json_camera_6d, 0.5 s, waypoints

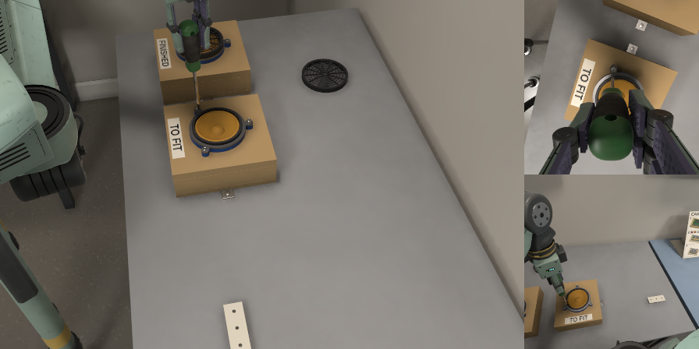R -127 -241 986, 0 64 77, 86 -40 33, 31. Base. Camera 873, 0 -64 -77
{"arm": {"position": [-0.127, -0.241, 0.986], "rotation": [-0.517, -0.658, 0.547, 0.856, -0.396, 0.333], "gripper": 0.031}, "base": [0.000, 0.000, 0.000]}

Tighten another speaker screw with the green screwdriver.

{"arm": {"position": [-0.129, -0.248, 0.992], "rotation": [-0.799, -0.461, 0.386, 0.601, -0.613, 0.513], "gripper": 0.018}, "base": [0.000, 0.000, 0.000]}
